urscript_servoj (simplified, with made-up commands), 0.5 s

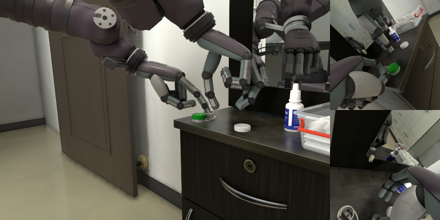R joints 29 29 24 97 -82 54 97, 671 -450 666, 3 0 -100, 53 -85 1, 34, tips 15 17 139, 24 67 141, 6 67 141, -9 32 70, -23 32 62. L joints -31 69 16 55 -7 23 -31, 677 -324 618, 11 -24 -96, -41 87 -27, 0, tips 35 -88 105, 29 -116 141, 5 -31 67, -9 -29 61, -21 -31 56. Torso joints 181. Camera 92 -680 789, 81 54 -21, 55 -84 -4
right: servoj([0.4999, 0.4976, 0.4197, 1.6898, -1.4321, 0.9375, 1.6920])
right: rq_move(178)
right: set_thumb([0.015, 0.017, 0.139])
right: set_index([0.024, 0.067, 0.141])
right: set_middle([0.006, 0.067, 0.141])
right: set_ring([-0.009, 0.032, 0.070])
right: set_little([-0.023, 0.032, 0.062])
left: servoj([-0.5359, 1.2078, 0.2855, 0.9604, -0.1291, 0.4039, -0.5335])
left: rq_move(255)
left: set_thumb([0.035, -0.088, 0.105])
left: set_index([0.029, -0.116, 0.141])
left: set_middle([0.005, -0.031, 0.067])
left: set_ring([-0.009, -0.029, 0.061])
left: set_little([-0.021, -0.031, 0.056])
set_torso([0.181])

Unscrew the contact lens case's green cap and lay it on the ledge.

right: set_thumb([0.015, 0.018, 0.139])
right: set_index([0.025, 0.066, 0.141])
right: set_little([-0.023, 0.032, 0.063])
left: servoj([-0.4936, 1.2273, 0.3565, 0.9179, -0.1417, 0.4741, -0.6069])
left: set_index([0.029, -0.117, 0.140])
